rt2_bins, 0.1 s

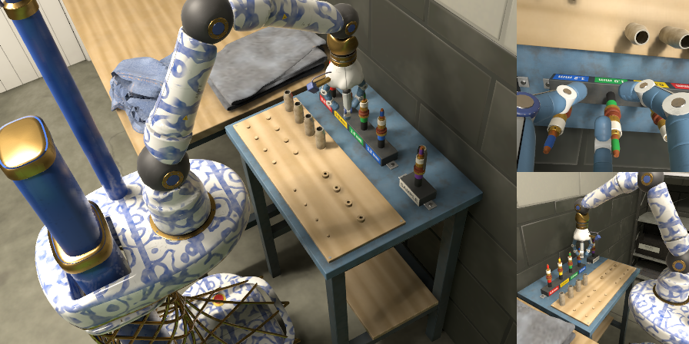R 530 30 146, 1 0 -100, 42 91 0, 36, tips 0 -26 147, 22 13 147, -22 13 147. Base. Camera 1 -877 1101, 19 65 -74, 89 -43 -14

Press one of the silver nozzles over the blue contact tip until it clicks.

0 117 137 118 128 128 132 191 128 128 128 128 128 128 128 128 128 128 128 128
